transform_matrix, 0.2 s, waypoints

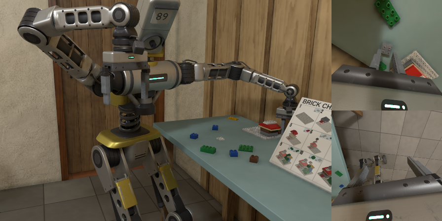R 369 -321 344, 0 0 -100, 0 -100 0, 110. L 374 613 54, 0 1 -100, -98 -19 0, 30. Base. Camera 1036 -780 497, -72 65 -23, 67 74 1
right matrix: 1.000 0.000 0.000 0.369 0.000 -1.000 0.001 -0.321 0.000 -0.001 -1.000 0.344; gripper: 0.110
left matrix: 0.189 -0.982 -0.002 0.374 -0.982 -0.189 0.007 0.613 -0.008 0.001 -1.000 0.054; gripper: 0.030
base: 0.000 0.000 0.000

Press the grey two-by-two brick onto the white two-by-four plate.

left matrix: 0.190 -0.982 -0.003 0.374 -0.982 -0.190 0.008 0.614 -0.008 0.001 -1.000 0.054
